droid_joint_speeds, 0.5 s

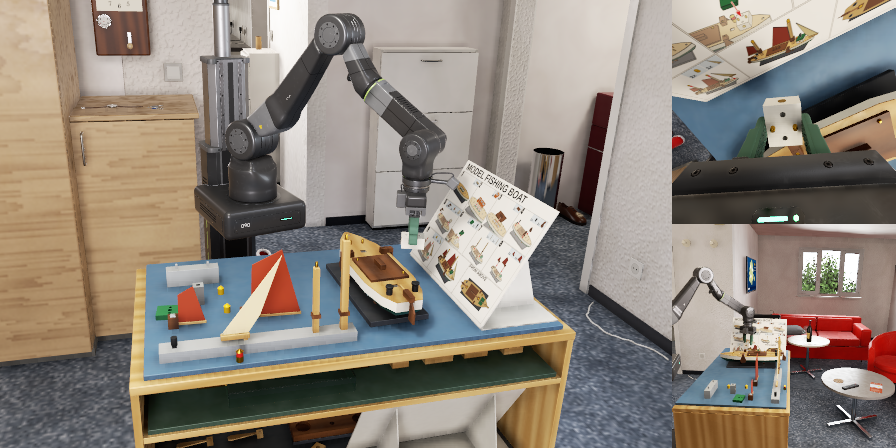R joints -26 51 72 0 58 -30, 609 197 133, 0 0 -100, 83 -56 0, 41. Torso joints 480. Base. Camera 1787 -701 713, -81 47 -35, 49 87 3

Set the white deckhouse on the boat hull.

[0.13, -0.41, 0.67, -0.01, -0.24, -0.77, 0.72, 0.000, 0.000, 0.000, 0.000]
